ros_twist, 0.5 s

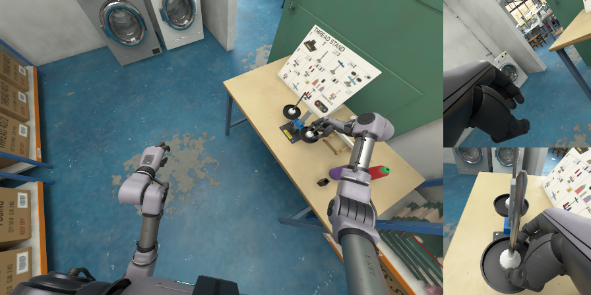R 629 -367 111, -18 42 -89, 97 25 -8, 14, tips 13 25 124, 22 65 125, 5 43 72, -11 40 64, -27 38 58. L 409 290 120, 43 6 -90, -90 -4 -43, 25, tips 15 -27 124, 22 -67 125, 5 -67 125, -11 -40 66, -27 -38 59. Base. Head 9 67. Camera 218 9 739, 39 6 -92, 16 -99 0

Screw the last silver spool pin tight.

right_twist: {linear: {x: -0.012, y: 0.002, z: 0.001}, angular: {x: -0.01, y: -0.01, z: -1.78}}
right_gripper: {position: 0.000}
right_thumb: {thumb_x: 0.003, thumb_y: -0.007, thumb_z: 0.004}
right_index: {index_x: 0.002, index_y: 0.006, index_z: 0.005}
right_middle: {middle_x: 0.000, middle_y: 0.000, middle_z: -0.009}
right_ring: {ring_x: 0.000, ring_y: 0.000, ring_z: -0.009}
right_little: {little_x: 0.000, little_y: 0.000, little_z: -0.006}
left_twist: {linear: {x: 0.000, y: 0.000, z: 0.000}, angular: {x: 0.00, y: 0.00, z: 0.00}}
left_gripper: {position: 0.024}
left_thumb: {thumb_x: 0.000, thumb_y: 0.000, thumb_z: 0.000}
left_index: {index_x: 0.000, index_y: 0.000, index_z: 0.000}
left_middle: {middle_x: 0.000, middle_y: 0.000, middle_z: 0.000}
left_ring: {ring_x: 0.000, ring_y: 0.000, ring_z: 0.000}
left_little: {little_x: 0.000, little_y: 0.000, little_z: 0.000}
cmd_vel: {linear: {x: 0.000, y: 0.000}, angular: {z: 0.000}}
head: {pan: 0.00, tilt: 0.00}
